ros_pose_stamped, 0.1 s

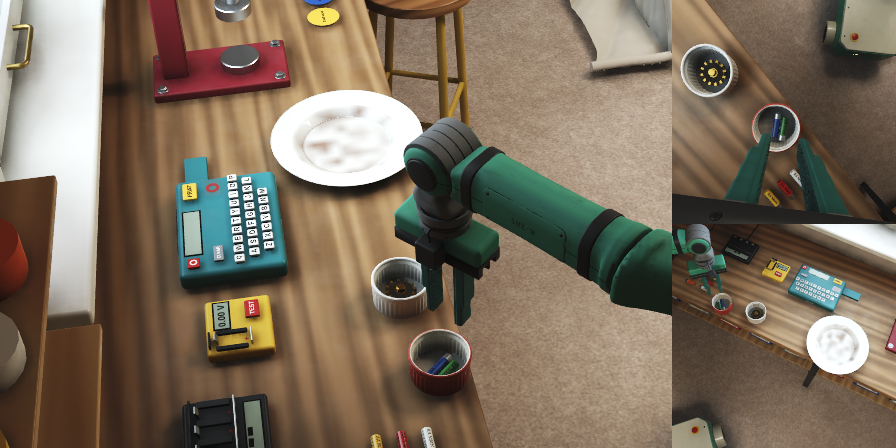R 460 -448 951, -7 0 -100, 4 100 0, 34. Camera 1305 83 2049, -55 -47 -69, -61 79 -5
pose: {position: {x: 0.4603, y: -0.4479, z: 0.9510}, orientation: {x: -0.020, y: -0.999, z: -0.001, w: 0.033}}
gripper: {position: 0.0336}

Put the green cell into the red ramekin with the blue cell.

pose: {position: {x: 0.4603, y: -0.4472, z: 0.9645}, orientation: {x: -0.020, y: -0.999, z: 0.000, w: 0.034}}
gripper: {position: 0.0579}
